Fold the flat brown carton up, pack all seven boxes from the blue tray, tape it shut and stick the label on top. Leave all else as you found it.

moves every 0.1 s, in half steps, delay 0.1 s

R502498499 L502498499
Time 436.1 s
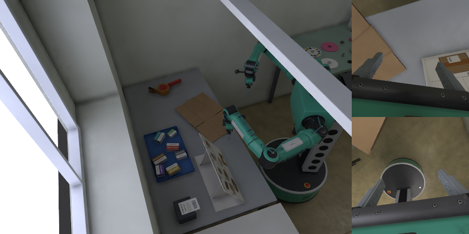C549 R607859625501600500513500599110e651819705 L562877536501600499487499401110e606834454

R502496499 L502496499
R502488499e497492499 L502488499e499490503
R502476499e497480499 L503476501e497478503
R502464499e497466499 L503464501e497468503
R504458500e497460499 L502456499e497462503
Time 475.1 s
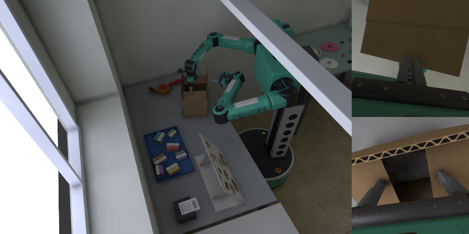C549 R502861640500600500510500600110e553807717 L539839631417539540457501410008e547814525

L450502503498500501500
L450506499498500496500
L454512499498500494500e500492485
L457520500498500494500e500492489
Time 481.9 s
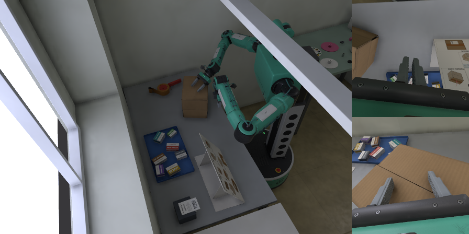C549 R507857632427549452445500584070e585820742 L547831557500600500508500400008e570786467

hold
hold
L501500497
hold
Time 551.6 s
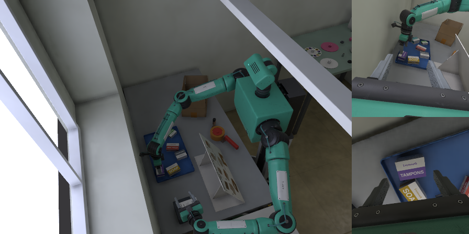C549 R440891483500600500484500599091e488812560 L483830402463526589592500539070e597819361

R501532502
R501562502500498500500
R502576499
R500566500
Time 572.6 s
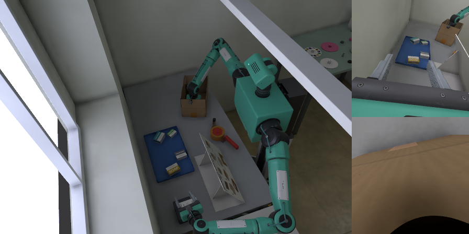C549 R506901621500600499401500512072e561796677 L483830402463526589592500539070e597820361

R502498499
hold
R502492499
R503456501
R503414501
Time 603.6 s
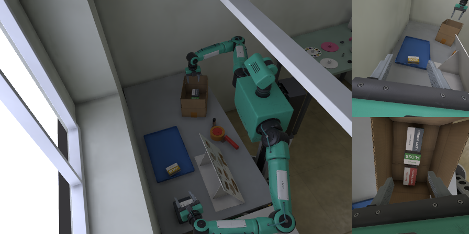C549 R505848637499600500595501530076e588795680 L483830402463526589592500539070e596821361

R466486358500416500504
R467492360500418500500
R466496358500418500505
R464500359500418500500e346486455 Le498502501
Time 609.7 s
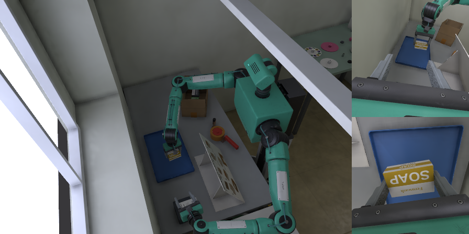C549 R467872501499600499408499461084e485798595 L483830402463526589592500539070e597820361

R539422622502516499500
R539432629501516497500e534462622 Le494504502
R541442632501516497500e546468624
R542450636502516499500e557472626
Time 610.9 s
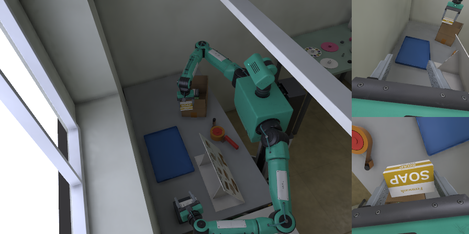C549 R493845582499600499400499495084e538790669 L483830402463526589592500539070e597820361

R545506642502516499500
R544514640500516500500
R542526636500518500500
R540534626502516499500e634518517
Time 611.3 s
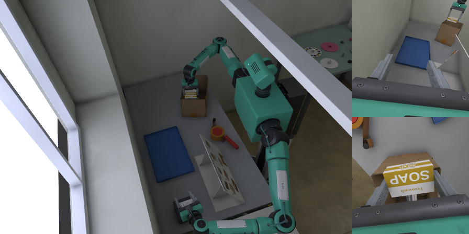C549 R502847611499600499400499506084e571794679 L483830402463526589592500539070e597820361

R526526580502510499500e580516506
R510510530
hold
R499498498
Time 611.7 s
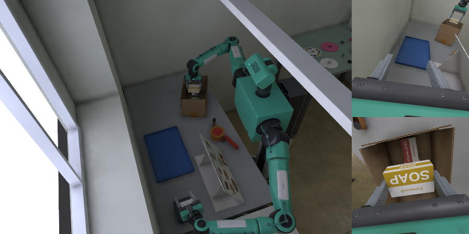C549 R507851626499600500401499513084e582796680 L483830402463526589592500539070e597820361

R501504497
R501542493
R500584485498500501500
R497612482
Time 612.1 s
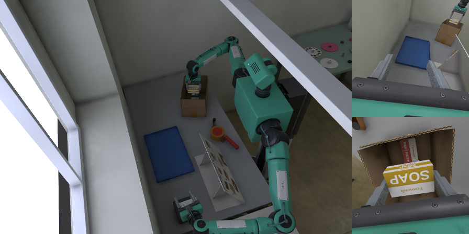C549 R506857624500600500401500512084e580795679 L483830402463526589592500539070e597820361

R497618482
R499610487
R503598492
R503582497
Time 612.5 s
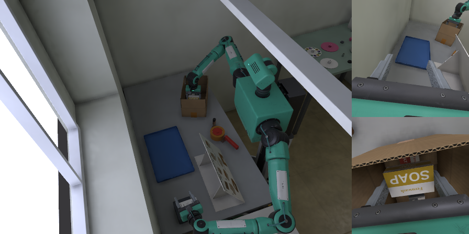C549 R505881621500600500401500512084e570794679 L483830402463526589592500539070e597820361

R502564499500500500516
R500536500
hold
R503500501
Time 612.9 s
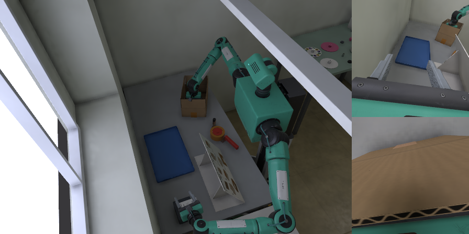C549 R505893621500600500401500512100e565795678 L483830402463526589592500539070e597820361

hold
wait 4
R502500499
hold
hold
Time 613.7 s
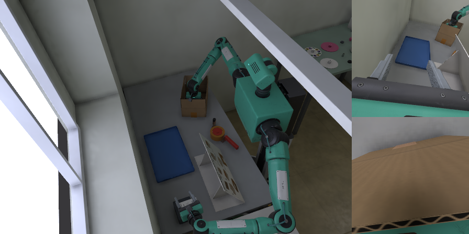C549 R506893621500600500401500512100e565795678 L483830402463526589592500539070e597820361

hold
R502456499
R503412501
R503382501e551498508
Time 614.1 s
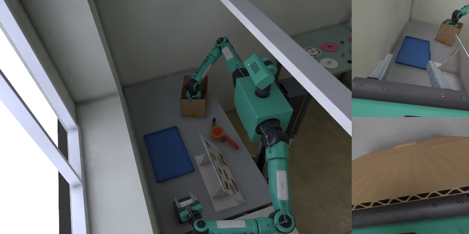C549 R505885621500600500401500512100e570794679 L483830402463526589592500539070e597820361

R503372503e547502505
R503362501e535508501
R503366501
R503414501
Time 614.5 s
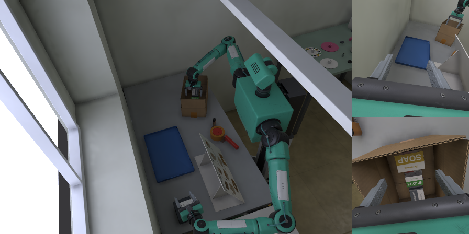C549 R506857621499600500401499513100e578795679 L483830402463526589592500539070e597820361

R503466501
hold
hold
hold
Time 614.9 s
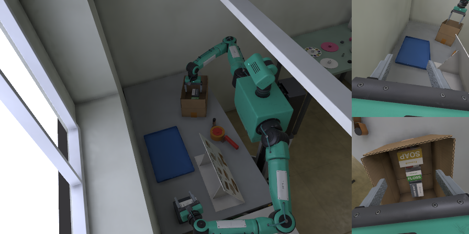C549 R506853621500600500401500513100e578795679 L483830402463526589592500539070e597820361

B497495495
B490487486
B483478475
B476469465
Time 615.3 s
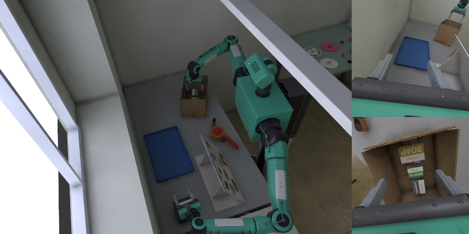C549 R512853629500600500401500516100e587795686 L481831411466525591594500535070e594820367

B470462457
B464456450
B460451445
B457447440
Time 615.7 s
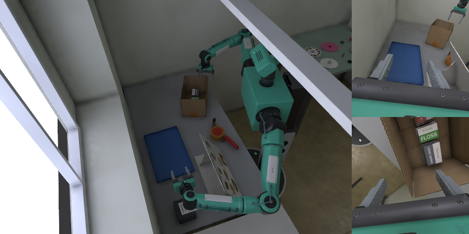C549 R539853663500600500405500530100e622795708 L478830452479526594598500522070e583820391

B457448439
B456447437
B458449441
B461451445
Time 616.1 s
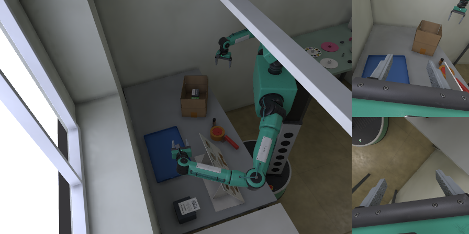C549 R580853698500600500411500546100e668795728 L483830501496526596600500504070e575820422

B465457451
B470463457
B477471467
B484479476
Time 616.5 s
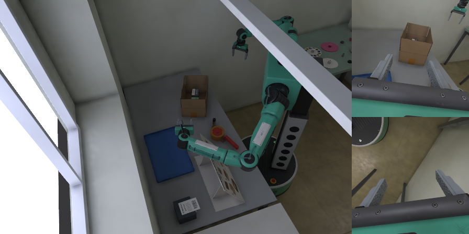C549 R612853719499600499418500557100e703795737 L491829535508526596600500492070e573820446

B491489487
hold
hold
hold
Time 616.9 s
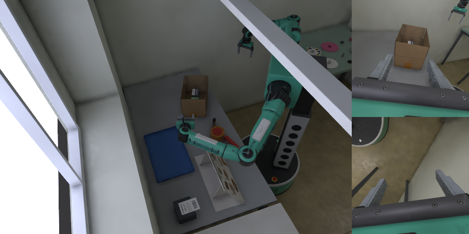C549 R618853721500600500419500559100e709795738 L493830541510526596599500490070e573820450

hold
hold
hold
hold
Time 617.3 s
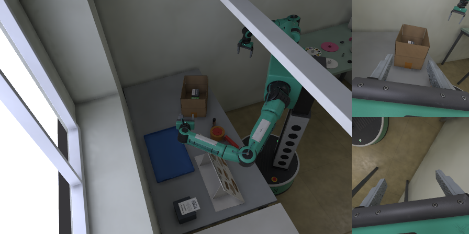C549 R618853721500600500419500559100e710795738 L493830541510526596599500490070e573820450

hold
hold
hold
R455498475496514500500 L514508529491514515500
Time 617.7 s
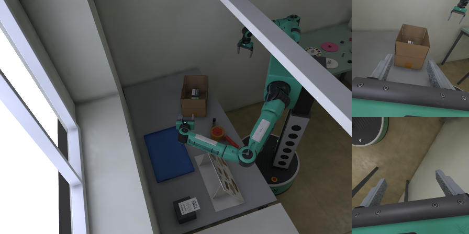C549 R618853721500600500419500559100e709795738 L493830541510526596599500490070e573820450

R406496450492526501500 L523518557482526531500
R378496437489532500500 L524526575481532538500
R378496437489534500500 L523528573481532538492
R383494435489534500500 L527524571481534538500
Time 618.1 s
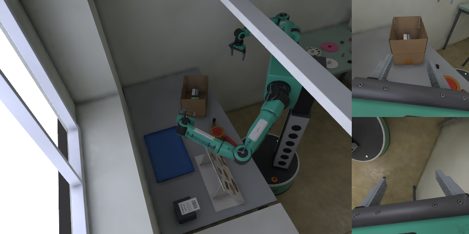C549 R595853711499600493433504574100e683793746 L497835554521541589593521469062e566824457

R386492436489532500505e356484507 L530522570482534540496
R384494437488532498500 L528522569482532540500
R382494438488532498500 L523524568483532539496
R384494437488532498500 L522522569485532538500
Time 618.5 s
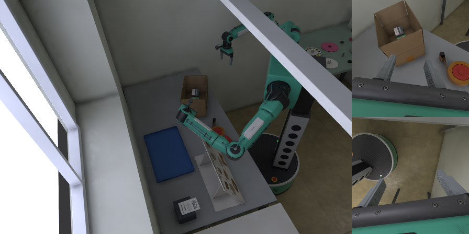C549 R570852698498599486452512587105e654790747 L503840568527558577573539445054e557826466

R381494436488534498500 L522522571486534540495e458502551
R384494437490534496500 L523522568486532540500
R384494437490532496504e378494455 L523522568486532540497
R382494438488532496500 L522522569486532540500
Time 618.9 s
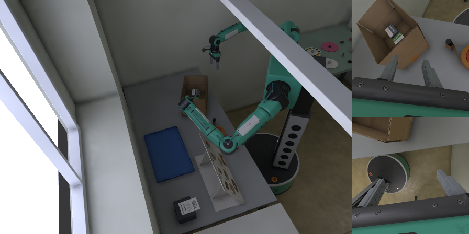C549 R545851685498598478474520595110e629789740 L507845583525573564544550426046e550827476

R379492437488532496500 L520520572487532542500
R379492437489532494500 L519520572487532542500
R382494438489532494500 L518522570487532542500
R382494438489532494500e398508418 L518520570489532541500
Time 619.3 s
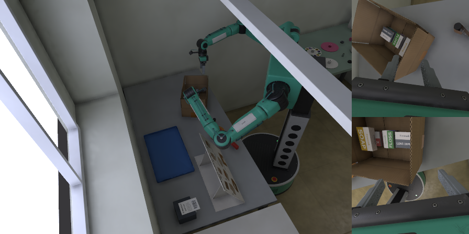C549 R520850672497596471498529596109e606791727 L511850598515584552510551415046e543827488

R391494443489530494500e408508417 L518518566490530539500
R429494464492518497500e439506441 L513508542493520525500
R476498488
R502496504501502502500 L504498500
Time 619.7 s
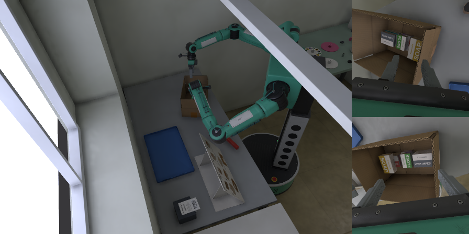C549 R504850664496594466512535593109e594791716 L513853607506589546488546412046e540827496

hold
hold
hold
L500498500
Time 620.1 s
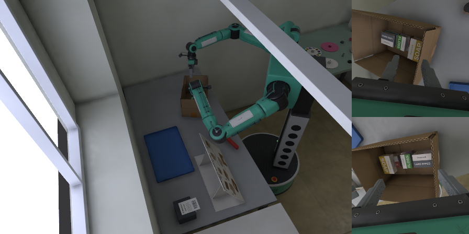C549 R504850664495594466512534593109e594791716 L513853607506588546488547412046e540827496

L499498498
R503498501 L499498498
hold
hold
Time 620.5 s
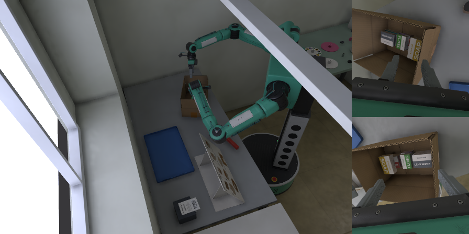C549 R504850665495594466512534593109e594791716 L512853607506588546488547412046e540827496

hold
R502518499 L502526499
R500538500 L502552499
R500550500 L501568502
R499544498 L500558504
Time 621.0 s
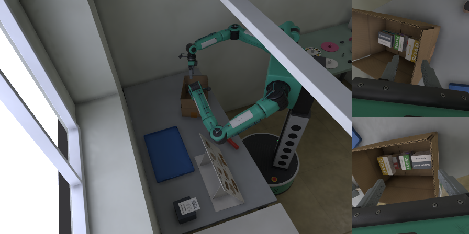C549 R504855665495594466512534593109e593795716 L512860607506588546488547412046e542831495

R501526482 L504536516503500501500
R500504468 L506510526504500500500
R499494472 L506496519504500500500
hold
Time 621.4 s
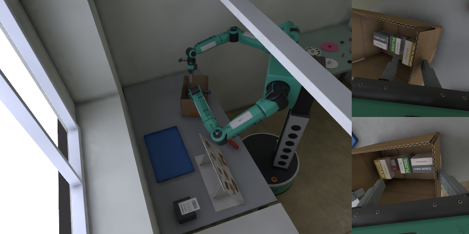C549 R503860661495594466512534593110e592797714 L513866610507587548488548413046e542834498

L503496501
hold
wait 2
R502500484 L504498516506500500500
R500502468e484500481 L506500530513500499500e501510513
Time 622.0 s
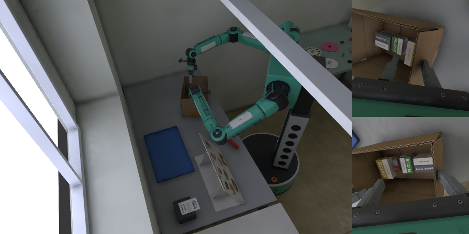C549 R503860660495594466512534593110e591797713 L513866611506587548488549414046e542834498

R497508456e481502475 L507506538516500498500
R496514452e477508470 L506510536518500497500
R498524451e480516472 L508518536519502499500
R498530453e476518469 L507522534517502500500
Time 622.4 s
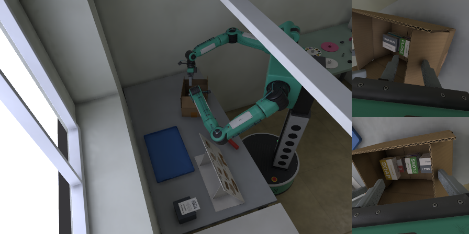C549 R502862652495594467512533593110e588797709 L513868618507581558489558419046e544838500

R499536460506500500500 L507526527516500498500
R498544464514500498500 L506526521516500498500
R498552468523500497500 L506526515516500498500
R498554475527502498500 L506526510514500497500
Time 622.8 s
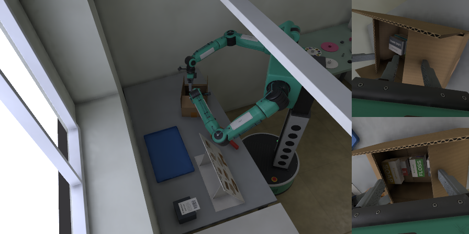C549 R501870644497597474512526596110e582799701 L514872622508574566489567426046e547843500

R500552483529502497500 L506528509514500497500
R500550489527500498500 L505528507512500497500
R500546494523500499500 L505524502507500497500
R501540497517500500500e482510460 L505520502504500498500
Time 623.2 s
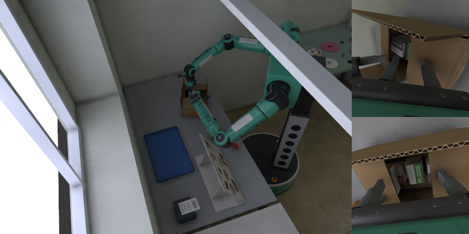C549 R500880641499600494513506599110e577800691 L514877624509568573490573433046e550848500

R502524499 L505514502
R503508501502500499500
hold
hold
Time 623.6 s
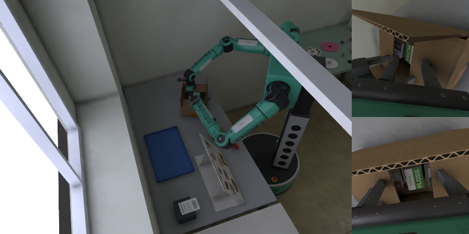C549 R500884641500600500514500599109e575800688 L514878624509567574490574434046e550849499

R503506501 L510452483499500507472
R503512501 L519404466495498519500
R503510501 L531386459489494537500
L547408466484492552491
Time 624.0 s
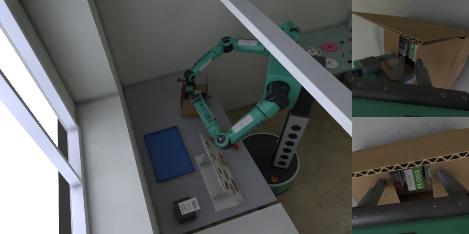C549 R500885641500600500514500599110e575801688 L516866619502569572484571432018e549842492

L561432480482492563500
L569454494485492569500
L569484511483490570500
L564504524478488569500e492538570
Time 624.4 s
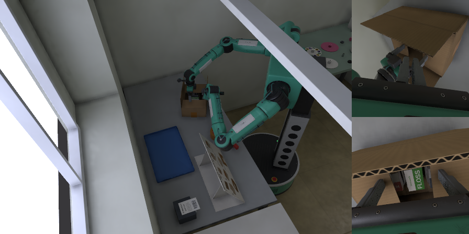C549 R500886641500600500514500599110e575801688 L529854615465569563460550423007e548841492

L554518537478488567500e492546592
L540526546481490566500e500550597
R503504501 L523534551483490559500e505546593
L505534550485490549500e505532582
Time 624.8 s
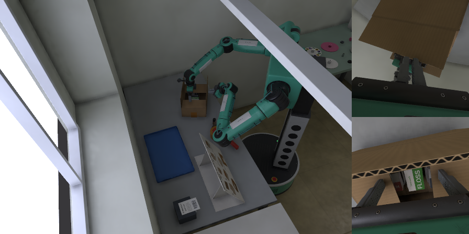C549 R500886641500600500514500599110e575801688 L539858623431552551450518415007e548850511

L488524539488494535500
L475514528492496523500
L461504516
L454504508498500501500
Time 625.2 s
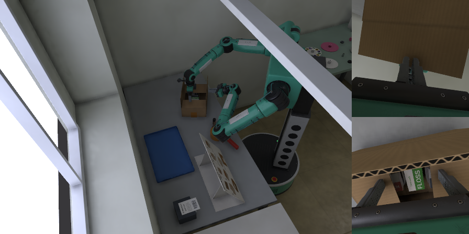C549 R500886641500600500514500599110e575801688 L536863630419538544452500412007e548852519

L452506504498500496500e487482490
L454514504498500496500
L454520504496500495500
L458528502496500495500
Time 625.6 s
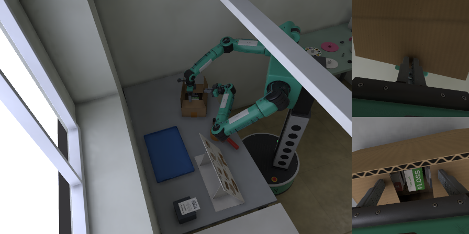C549 R500886641500600500514500599110e575801688 L526865632420540544452500412007e546849518

L462534496497500493500
L465538488497500493500
L472538473495500493500e499492470
L476534456495498493500e501490459
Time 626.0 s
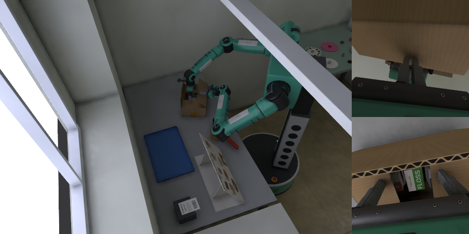C549 R500886641500600499514501599110e575801688 L519870632422544544451500413006e546849515

L479532442494498490500e502488447
L481530437492498486500e503484445
L483530438489498479500e498476451
L487530447484498472500
